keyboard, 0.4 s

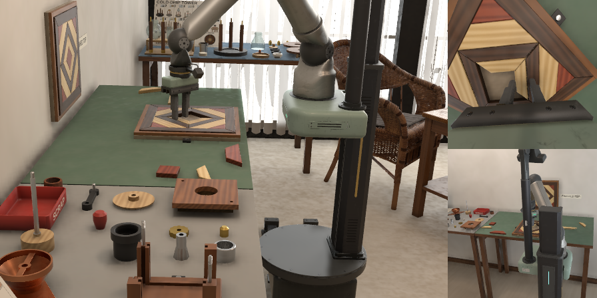R -119 527 1824, 0 100 0, -71 0 -71, 30. Base. Camera 569, 1 33 94, 100 -3 0

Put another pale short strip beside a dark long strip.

> r27
